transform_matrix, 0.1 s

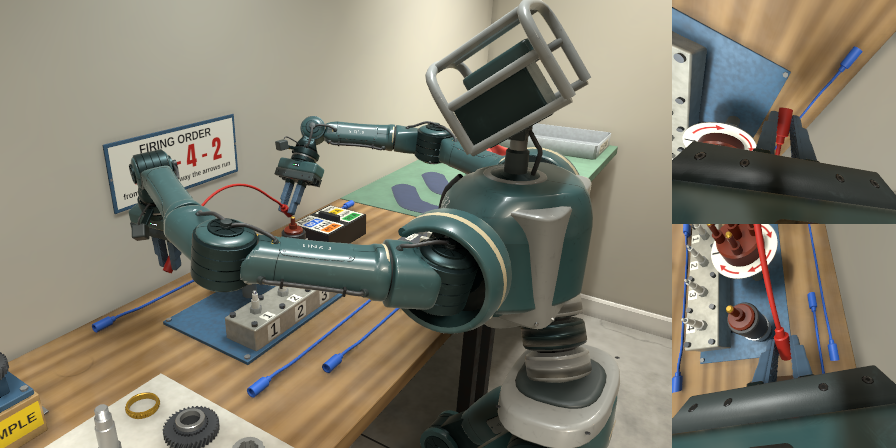R 598 -80 968, -4 59 -81, 100 7 1, 18. L 596 284 974, 16 -17 -97, 96 26 11, 18. Base. Camera -242 906 1466, 53 -75 -39, -82 -57 -1
right matrix: -0.065 0.997 -0.037 0.598 0.806 0.075 0.587 -0.080 0.588 0.008 -0.809 0.968; gripper: 0.018
left matrix: -0.237 0.959 0.157 0.596 0.950 0.263 -0.169 0.284 -0.203 0.109 -0.973 0.974; gripper: 0.018
base: 0.000 0.000 0.000

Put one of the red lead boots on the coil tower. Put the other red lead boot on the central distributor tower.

right matrix: -0.064 0.996 -0.066 0.588 0.709 0.092 0.699 -0.075 0.702 -0.002 -0.712 0.980; gripper: 0.000
left matrix: -0.268 0.942 0.200 0.585 0.899 0.320 -0.299 0.264 -0.346 0.100 -0.933 0.988; gripper: 0.000
